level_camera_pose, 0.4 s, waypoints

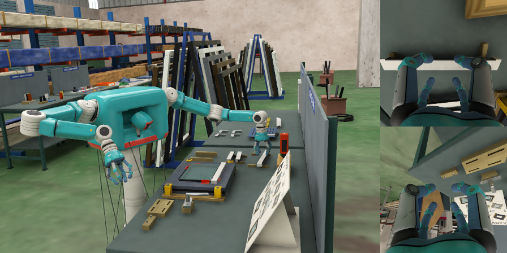R -310 537 1424, 39 82 -43, 91 -40 6, 44, tips 0 -29 123, 28 0 123, 0 29 123, -29 0 123. L 399 653 2063, 7 100 -4, 40 -6 -91, 58, tips 0 35 123, 35 0 123, 0 -36 123, -35 0 123. Base. Camera 712, -1 22 97, 100 5 0
R423634606539582457591460506044t500500500i500500500m500500500r500500500 L600663766507600496540494409058t500500500i500500500m500500500r500500500 B500500500

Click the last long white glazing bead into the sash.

R423634606539582457591460506043 L600669767507600496540494409057
